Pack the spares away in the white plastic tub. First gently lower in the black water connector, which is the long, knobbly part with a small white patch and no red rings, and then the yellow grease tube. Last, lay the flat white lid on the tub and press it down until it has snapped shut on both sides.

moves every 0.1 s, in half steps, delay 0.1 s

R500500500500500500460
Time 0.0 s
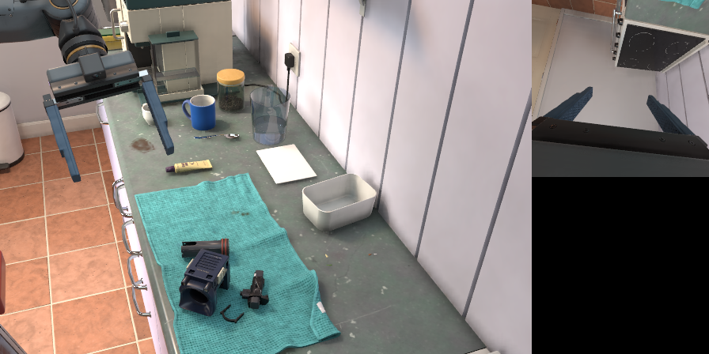C536 R453620428540551424591491541128e321598470

R507512505504500502460
R515534511510502502460
R528560520520504504500
R538584528529506506500
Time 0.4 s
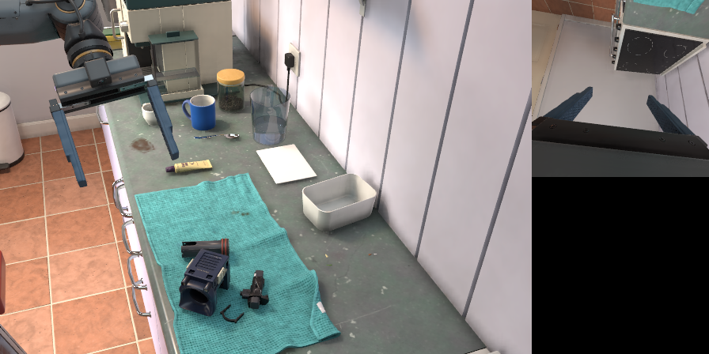C536 R455625430538555426591490540118e323598470

R546596534535508509460
R547600536538508510468
R547598536539508508500
R546594534538508507500
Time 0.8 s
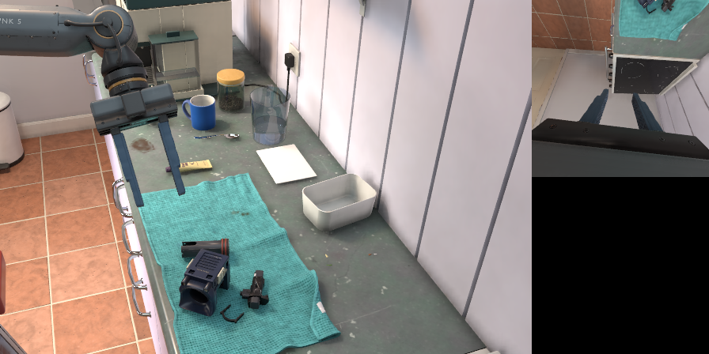C536 R464644436531574440594487531056e336596472

R546590534538508510500
R543586534538508510500
R542584532539508508500
R540580534538508507500
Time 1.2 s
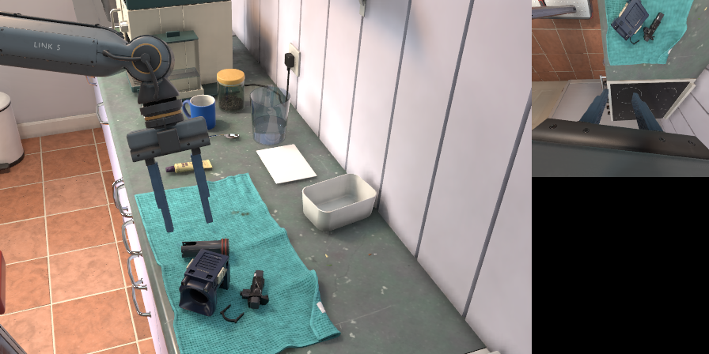C536 R474663443522589461597486521056e351596472

R540578534539508508500
R542576532539508508500
R541574531539508508500
R539574532538508507500
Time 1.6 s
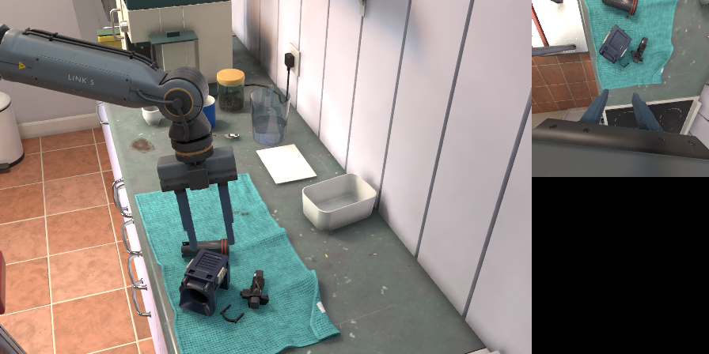C536 R482680450515598486598487512056e366598470

R539572532538508507500
R540572534538508507500
R540572534538508507500
R539570535536508508500
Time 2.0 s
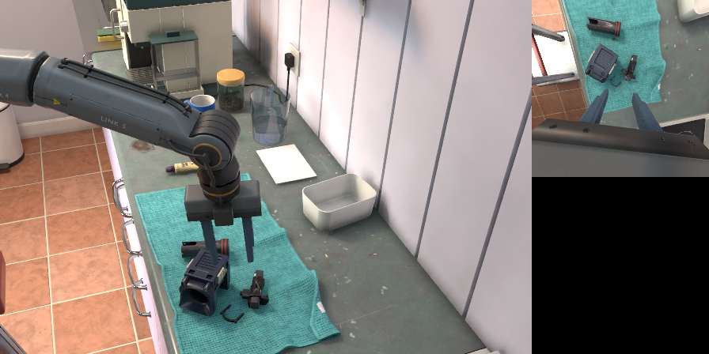C536 R491695457509599512600491503056e381603466

R536568538535508507500
R534568542534508505500
R530566543531506505500
R528562544527506506500
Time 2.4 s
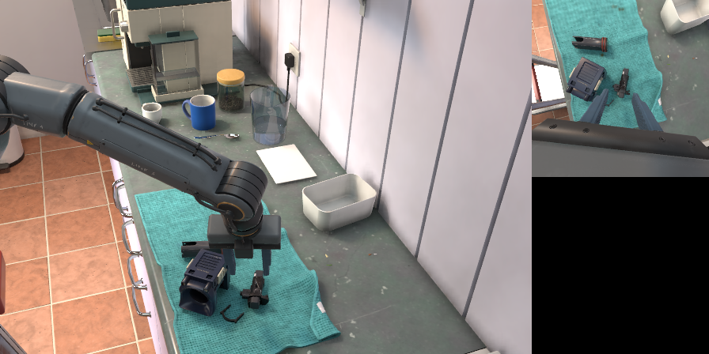C536 R498710465505594535600497495056e395610461

R520548538520504504500
R509534529511502501500
R503518519506502500500
R501508510
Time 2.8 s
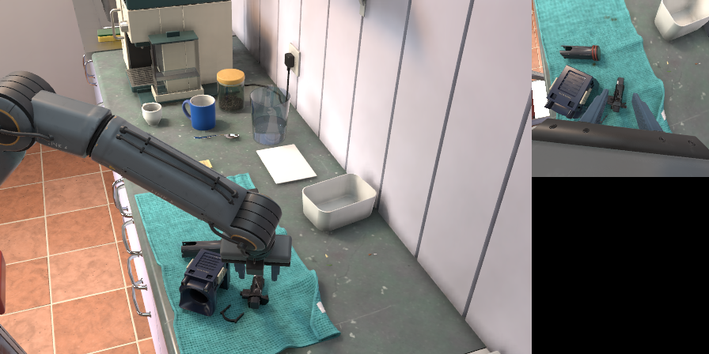C536 R502719472503589546600500493056e404616459

R503504503
R501502502502500499500
hold
hold
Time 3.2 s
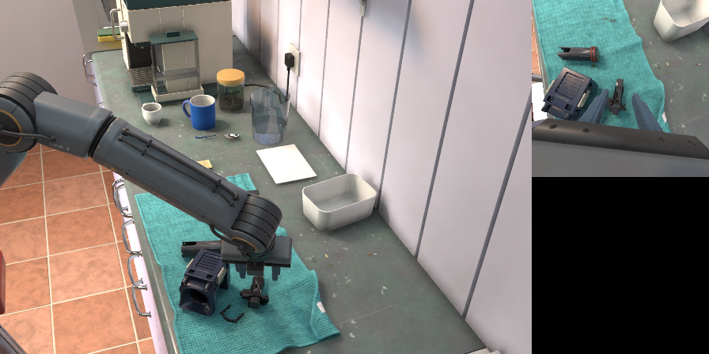C536 R502720473504588547600500492056e405617459

R498502501
R498514504
R498526510500502500500
R498534513
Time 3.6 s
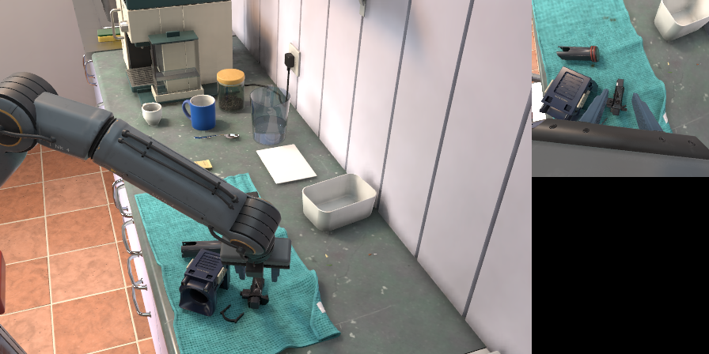C536 R502722474504588547600500492056e405617459

R498536513500502500500
R501532510
R501522507
R500512506
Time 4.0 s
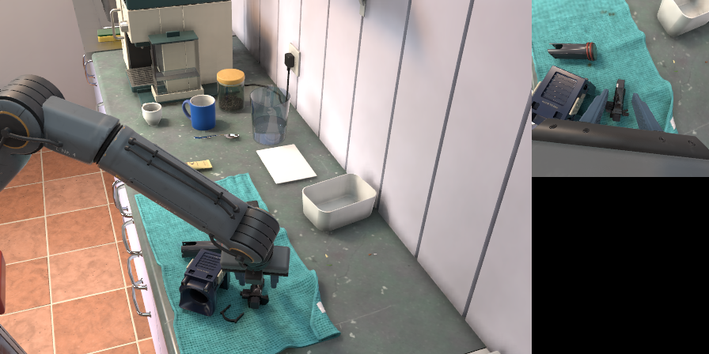C536 R502729476504588547600500491056e407618460

hold
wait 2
R499500498500500500460
R499500498500500500460
R500500500500500500460
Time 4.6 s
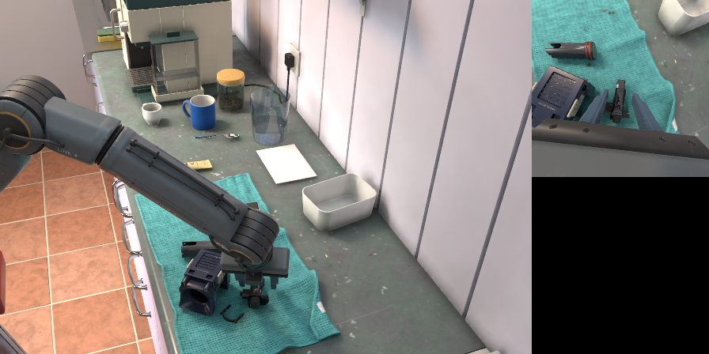C536 R502730477504588547600500491056e407619460

hold
R500500500500500500472
hold
hold
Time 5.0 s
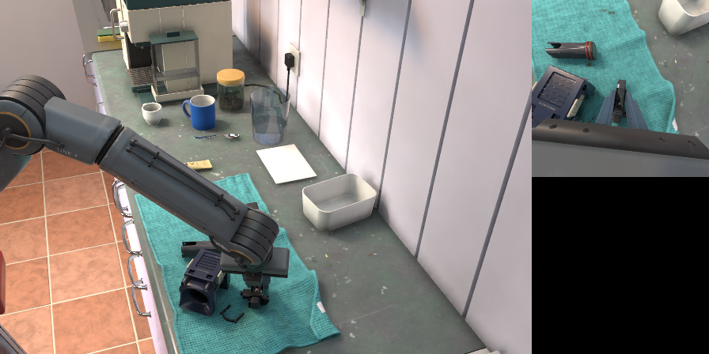C536 R502730477504588547600500491023e407619460

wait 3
R500480500
R501456502
R508430509500504500500
R518420521500510500500
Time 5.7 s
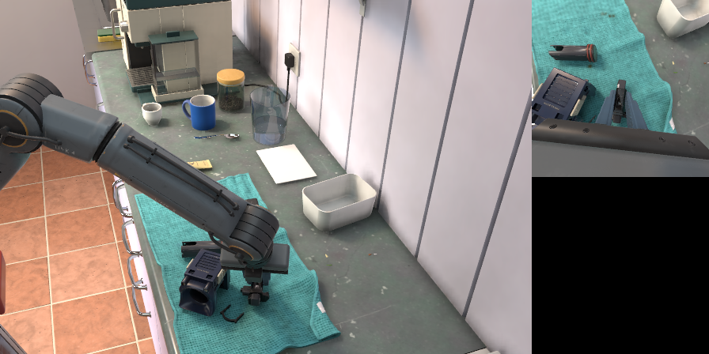C536 R502726477504588547600500491023e406617461

R537426545500520500500
R552444566499530498500
R562464576499534498500
R563470575500536497500
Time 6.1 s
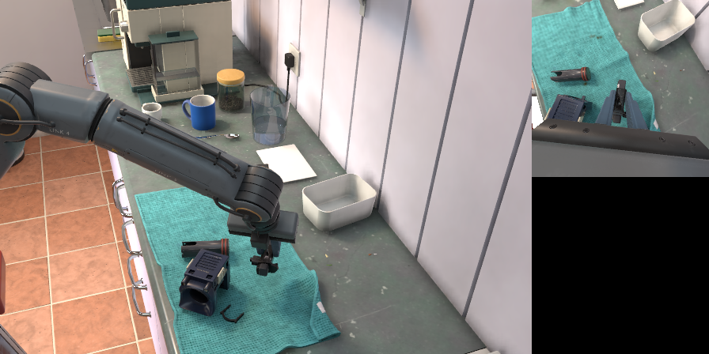C536 R509711485511588545597500477023e402614465

R563476575500538497500
R562480573499538496500
R562484573497538497500
R562486571499536498500
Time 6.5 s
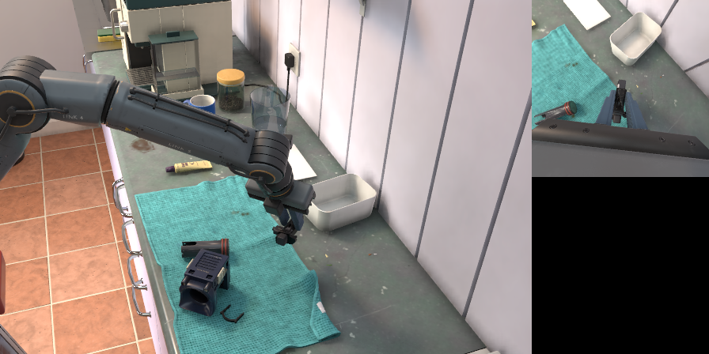C536 R522706501524589540588498452023e404615472

R562486571500536497500
R561488572499536496500
R559490570499536496500
R558494569497536497500
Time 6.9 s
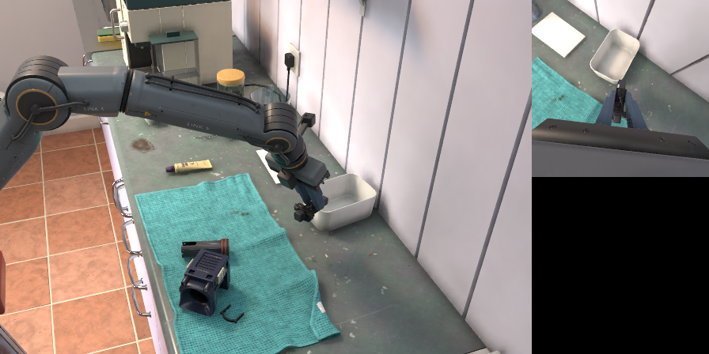C536 R535703516534588532572496431023e408619480

R555502566500534497500
R552508566500532497500
R549516556500528497500
R541522549499522498500
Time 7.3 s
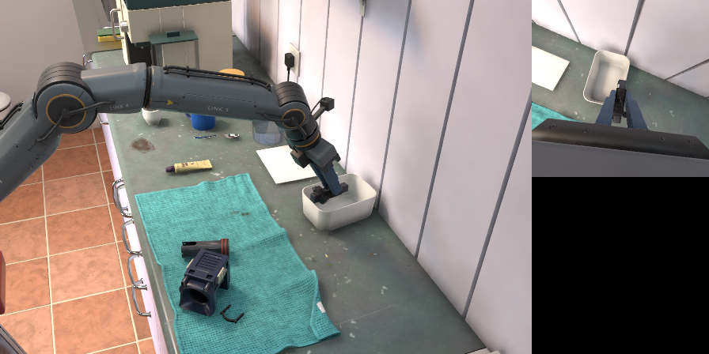C536 R547703530542588521553495416023e415627490

R529524533499514498500
R516518521499508498500
R509510508
R504506505
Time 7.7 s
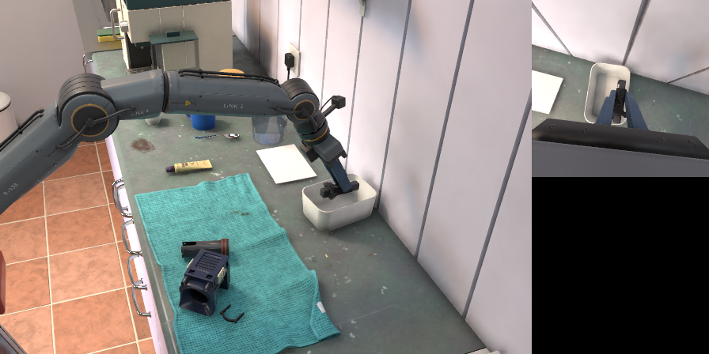C536 R553707537545588516543494410023e421634496

hold
hold
hold
R495518504503500500500
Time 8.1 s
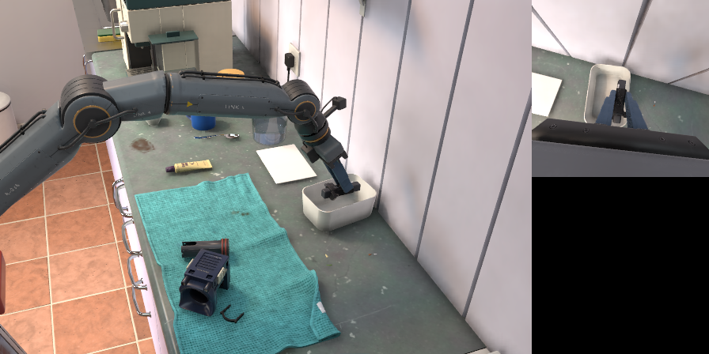C536 R554708538545588515543494410023e421635496

R491538508
R492554507
R496558501
R499558498501500502500
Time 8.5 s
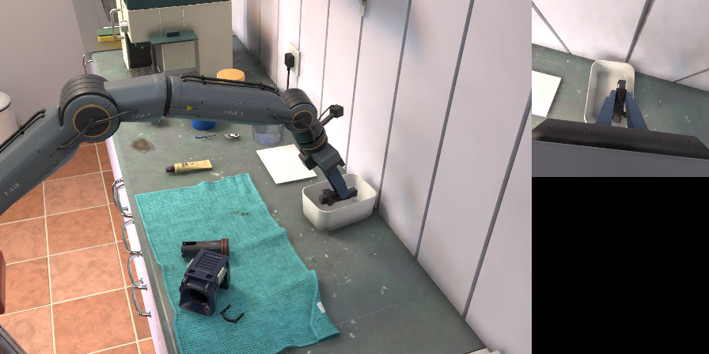C536 R553715539545588517543495410023e421635497

R500550500
R500538500
R500528500
R500522500
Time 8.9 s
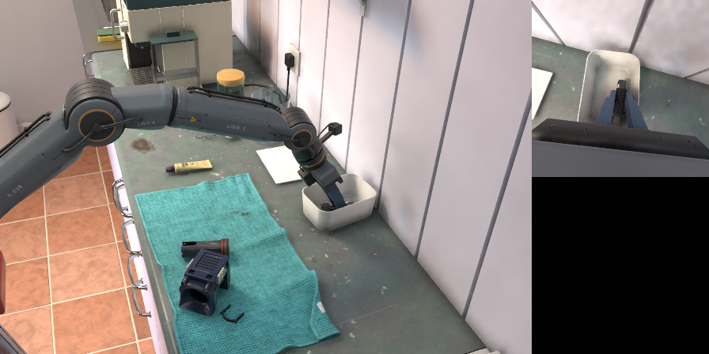C536 R552725539545588517543496410023e423638497

R500520500
hold
hold
R499506498498502501510
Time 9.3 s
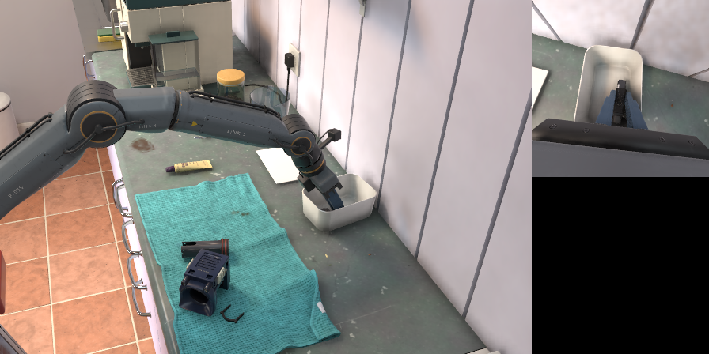C536 R553729539545588517543496410023e424638497

R499506498498502501508
hold
hold
R500504500500500500500
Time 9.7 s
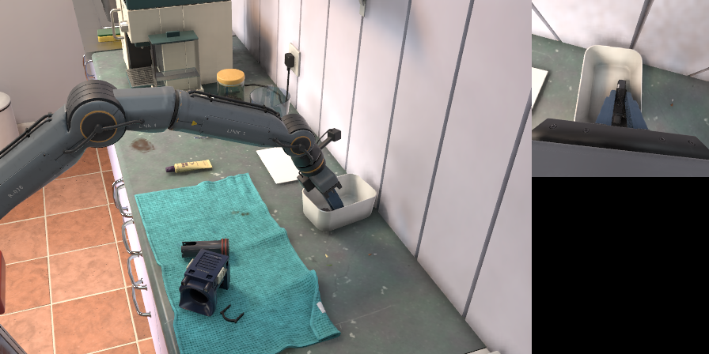C536 R553729539545588517542496409028e424638497

hold
R500494500
R500480500
R500462500
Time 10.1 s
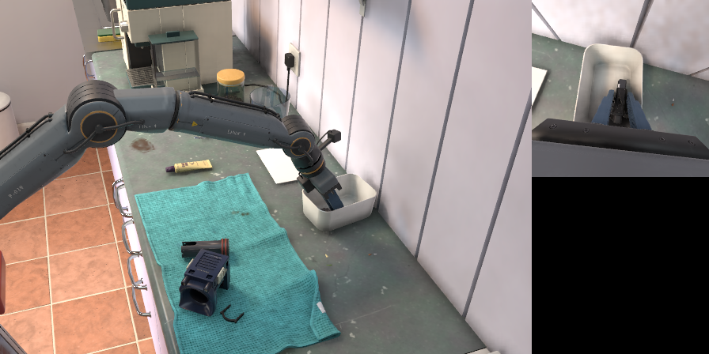C536 R553729539545588517542496409031e424638497

R500442500
R500430500
R500426500
R500438500
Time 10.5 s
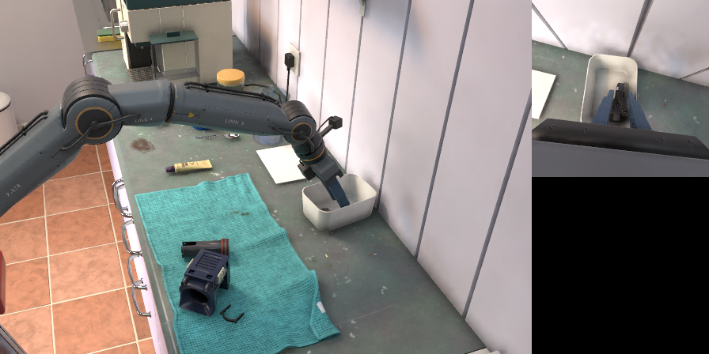C536 R553718539545588517542495409031e422636497

R500454500
R500468500
R500484500
hold
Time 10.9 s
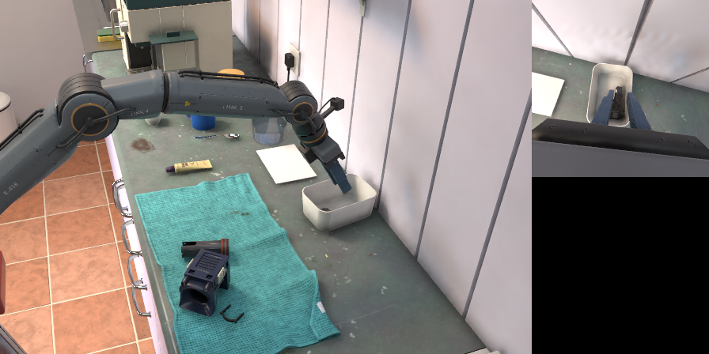C536 R552708539545588517542495409031e420634496

hold
hold
R480498510500500500523
R456496520
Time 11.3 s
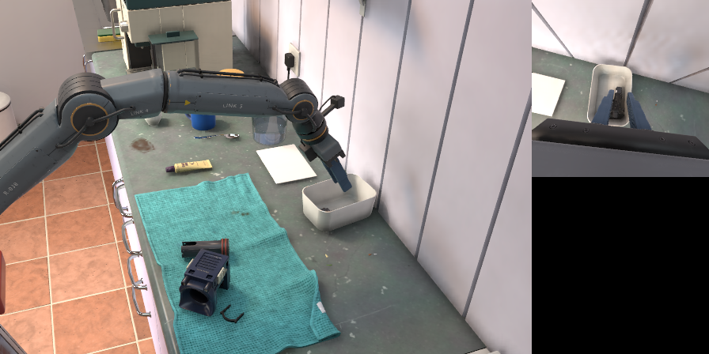C536 R552707539545588517542496409031e420634496

R430492532
R413494537501502502500
R399492543
R398496544503504503500
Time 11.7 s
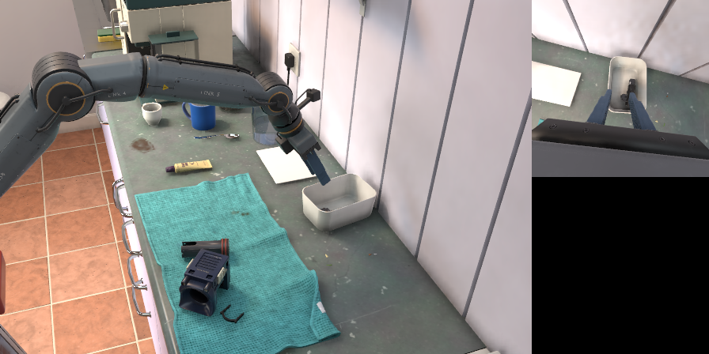C536 R537706546545588517541496409051e410624497

R399500546
R396502546
R396504546500502503500
R396506546501504504500
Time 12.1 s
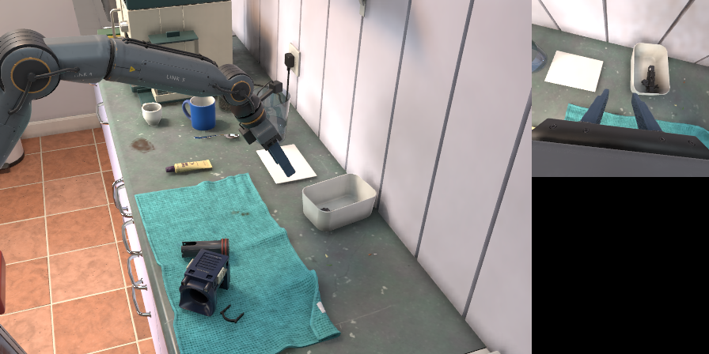C536 R515706556545588517540498408054e395614498

R398510544503504503500
R398512544503504503500
R398512544
R398514544503502503500
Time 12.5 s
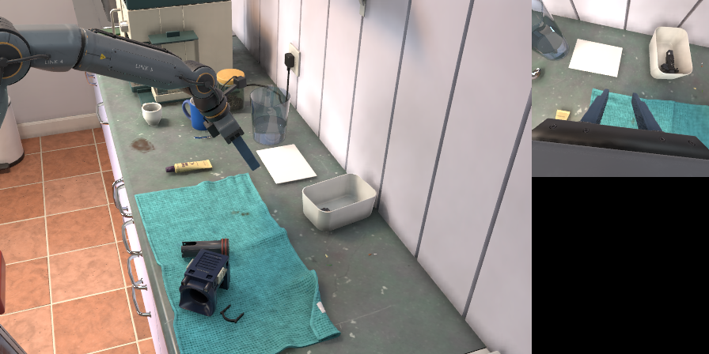C536 R494708565544588517537500407054e383607498

R396514546503504503500
R399514546
R399514546503502503500
R404518542503502503500
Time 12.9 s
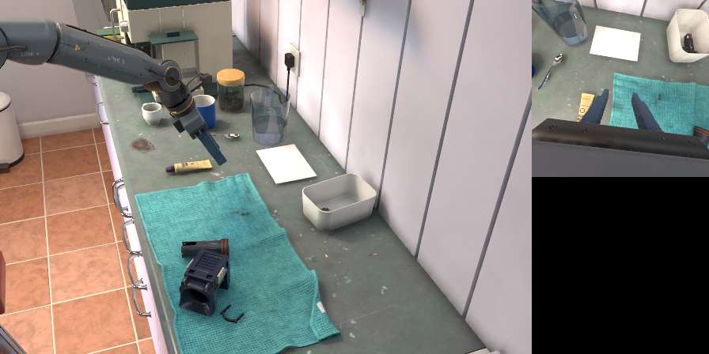C536 R473711575544588518535501406054e372603498

R408524544503502503500
R415528543501502502500
R428530539501502502500
R443532532
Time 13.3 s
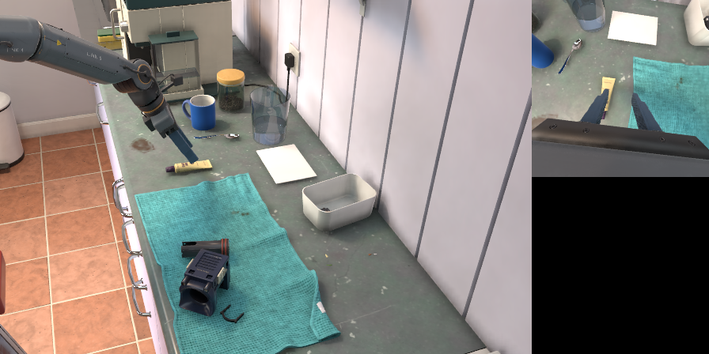C536 R454716584544588518533503406054e366602500

R463530525
R476524515500500503500
R489516509
R495508504501500502500
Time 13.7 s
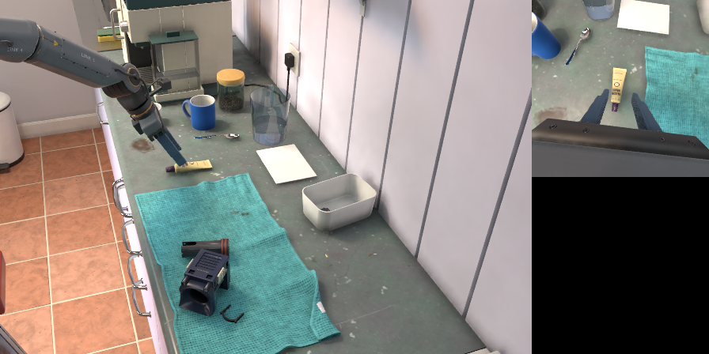C536 R447722589543589518533503406054e365603503

R498502501
hold
hold
R504514507
R506528513
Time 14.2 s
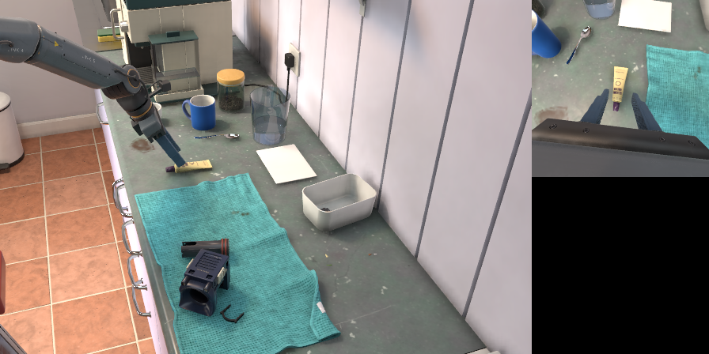C536 R446723589543589518533504406054e365603503

R509538513
R508536509
R509532508
R508524503
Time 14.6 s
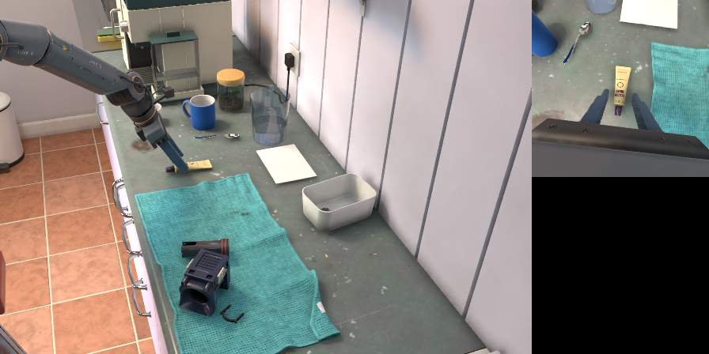C536 R448729592542589518533504406054e368605508

R506514500
R500504500
hold
hold
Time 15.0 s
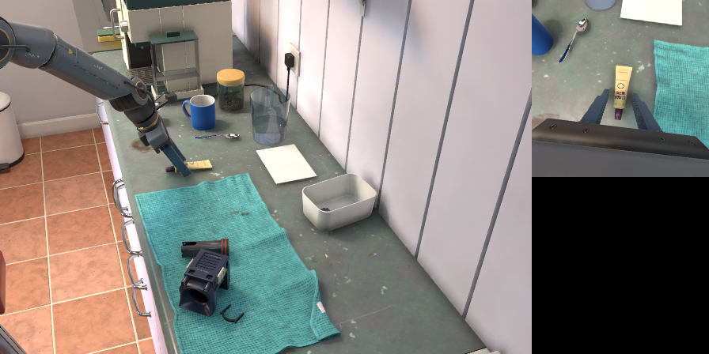C536 R449733592542589519533504406054e370607510

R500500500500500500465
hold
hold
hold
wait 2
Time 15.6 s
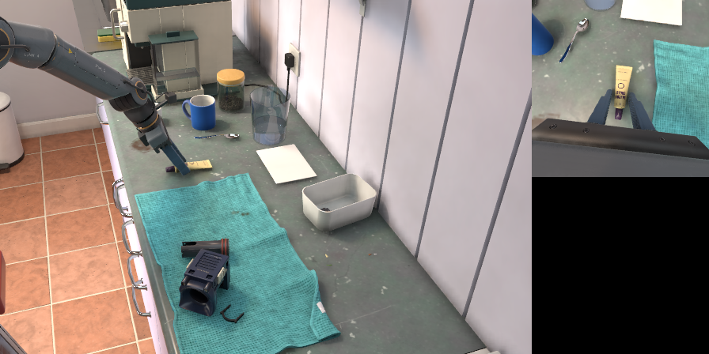C536 R449733592542589519533504406030e370607510

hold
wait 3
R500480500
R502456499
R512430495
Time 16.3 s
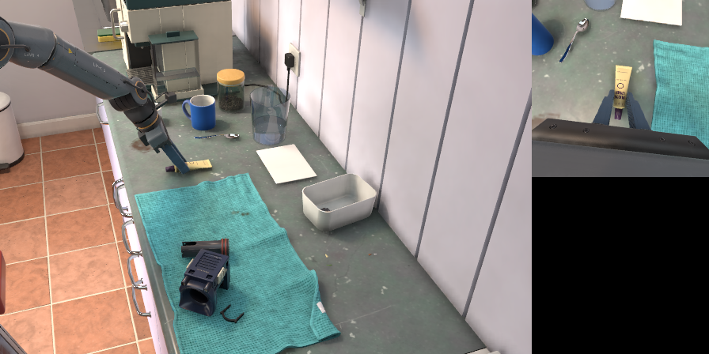C536 R449731592542589518533504406028e369606510

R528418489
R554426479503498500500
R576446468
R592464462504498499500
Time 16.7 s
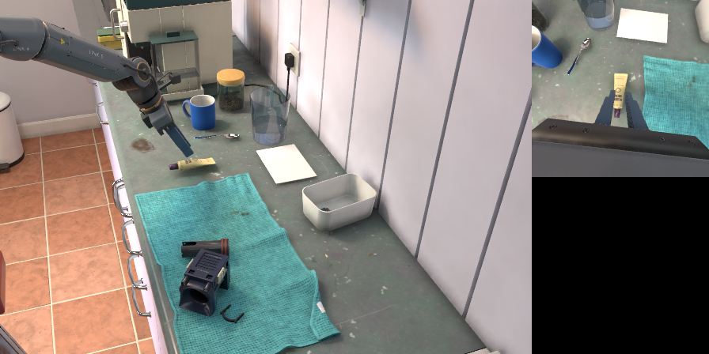C536 R454716590542588520533505406018e367603503

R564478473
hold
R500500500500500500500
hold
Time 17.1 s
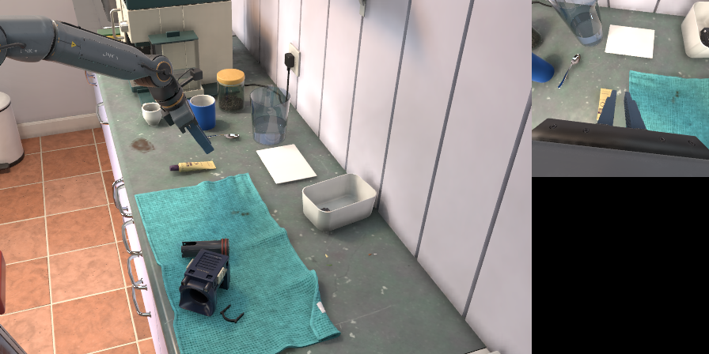C536 R467711584542588522534507406019e371604501

hold
R480500504500500500535
R458502510500502500500
R432510517497504500500
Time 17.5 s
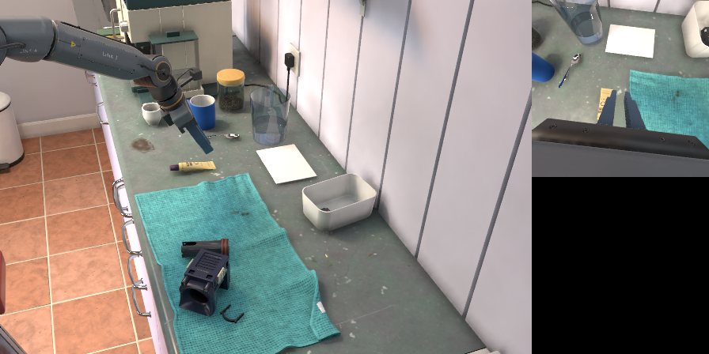C536 R466711585542588522534507406019e370603501

R424520519494506500500
R432534520
R455544518497504500500
R477542513
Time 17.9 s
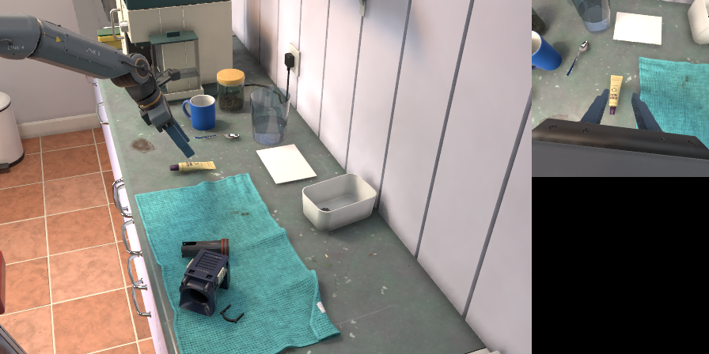C536 R452715588543588518531504405054e365602502

R489530509
R498516504
R500510503
R500504500
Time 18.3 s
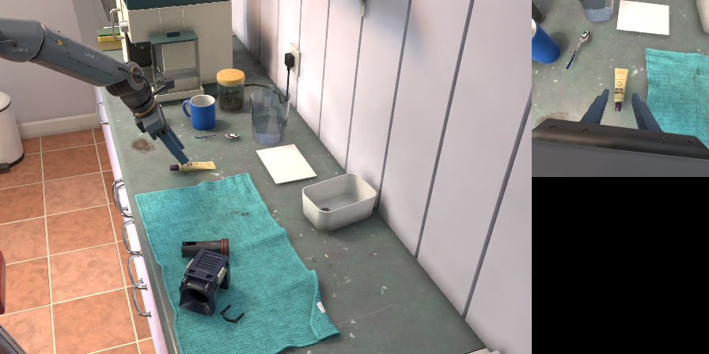C536 R449722591543588517530504405054e366604505

hold
hold
R504514502
R507530505
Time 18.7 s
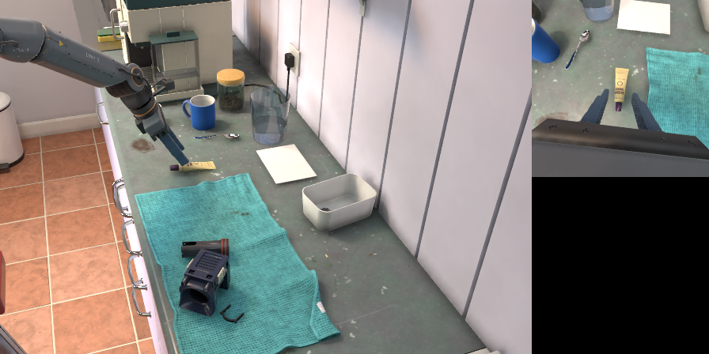C536 R448723591543589517530504405054e366604506

R510538505500498500500
R510536505
R510532502
R508524503
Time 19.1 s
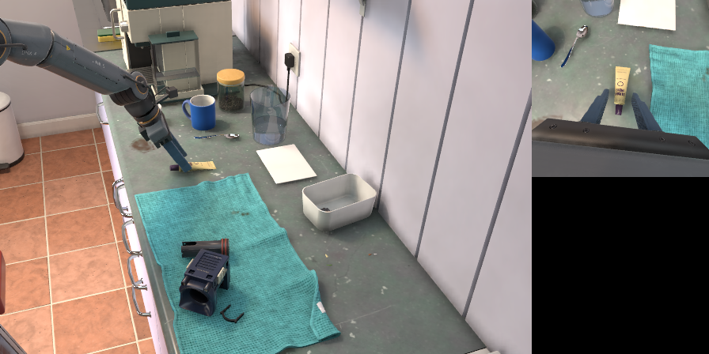C536 R450730592543589518531504405054e369606509

R504512502
hold
hold
R500500500
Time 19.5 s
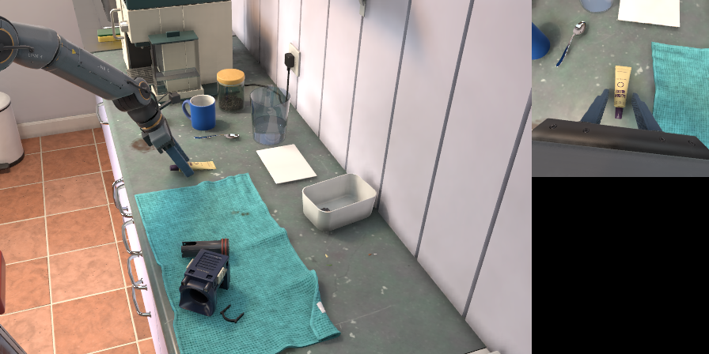C536 R451733592543589518531504405054e371607511

hold
R500500500500500500465
hold
hold
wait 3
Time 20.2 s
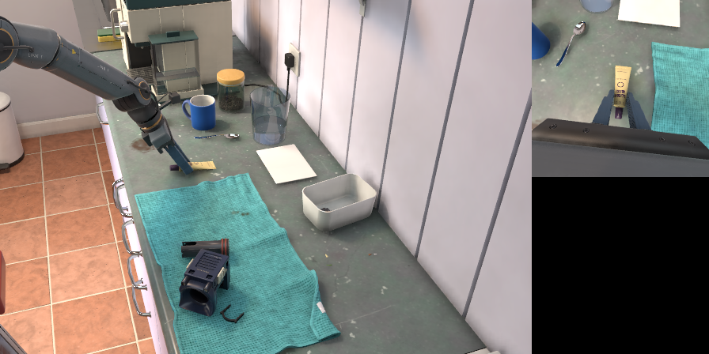C536 R451733592543589518531504405029e371607511

hold
hold
R500476500
R503450497
R516426491
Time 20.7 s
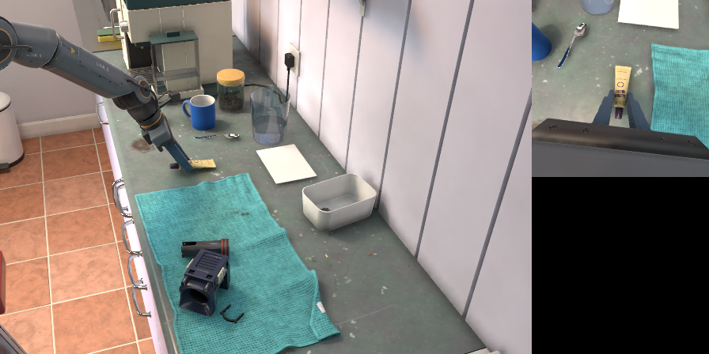C536 R451730592543588518531504405029e370607510

R535420485501498502500
R563428474503498500500
R586446464504498499500
R599466458506498500500
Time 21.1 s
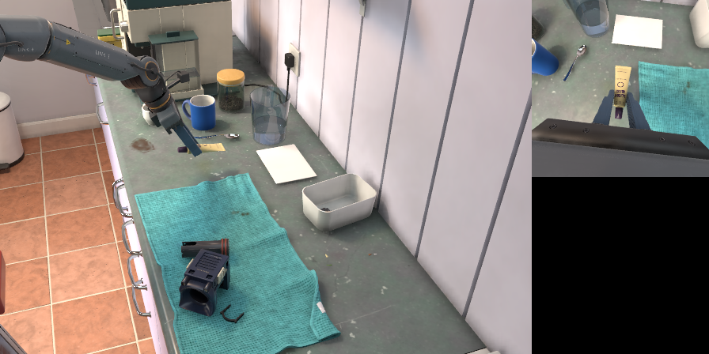C536 R461715588543588520532505405029e369604504

R604472454506498500500
R604480454504498499500
R604482454504496499500
R604486454504496499500
